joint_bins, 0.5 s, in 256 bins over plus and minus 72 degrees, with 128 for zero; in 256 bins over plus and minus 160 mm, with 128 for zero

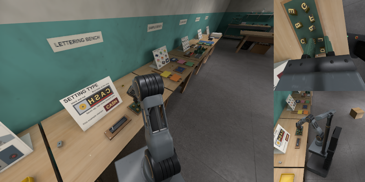R joints 7 31 108 -47 40 103, 515 -144 115, 10 -49 -87, -96 -28 4, 29. Torso joints 516. Base. Camera 16 131 732, 68 -31 -66, -42 -91 0

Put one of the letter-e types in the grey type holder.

127 135 128 123 122 141 79 128 128 128 128
